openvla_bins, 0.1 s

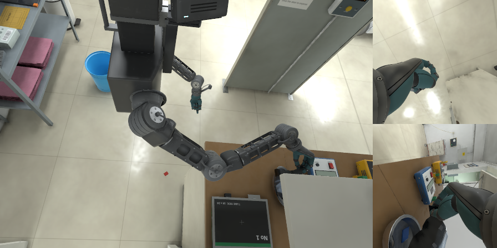R 535 208 1039, 4 93 36, 99 -7 9, 0, tips 16 42 124, 19 54 125, 4 50 125, -12 46 121. L 81 -76 1506, 11 99 8, 23 5 -97, 0, tips 33 -78 94, 28 -110 121, 6 -40 64, -10 -37 59. Base. Camera 1910, 15 -41 -90

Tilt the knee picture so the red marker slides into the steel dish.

128 125 123 128 128 128 0 128 128 128 128 128 128 128 128 128 128 128 128 128 128 128 128 128 128 0 128 128 128 128 128 128 128 128 128 128 128 128 128 128 128
